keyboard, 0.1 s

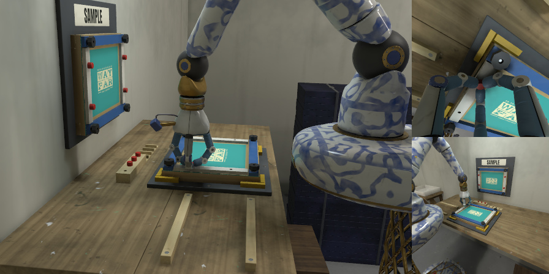R -28 339 942, 0 100 1, 10 -1 99, 10, tips 0 -13 131, 11 6 131, -11 7 131. Base. Camera 384, 1 27 96, 100 -3 0

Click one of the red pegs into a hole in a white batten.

> r1 x10 thumb 0 -3 4 index 5 2 6 middle -5 3 6
